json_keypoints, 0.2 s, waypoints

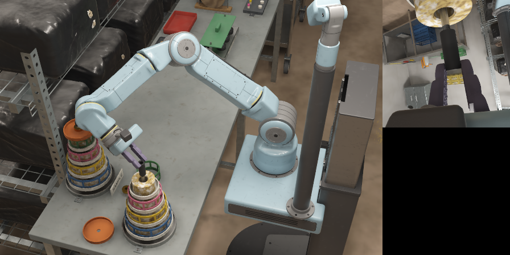R 402 353 297, -74 20 -64, -26 -96 1, 19. Base. Camera -85 1289 1382, 24 -70 -68, -95 -30 -3
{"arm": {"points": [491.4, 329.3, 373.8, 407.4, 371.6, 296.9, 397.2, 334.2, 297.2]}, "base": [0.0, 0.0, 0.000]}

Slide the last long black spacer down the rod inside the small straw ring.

{"arm": {"points": [490.9, 330.2, 343.7, 406.0, 366.9, 265.9, 398.6, 338.9, 266.1]}}
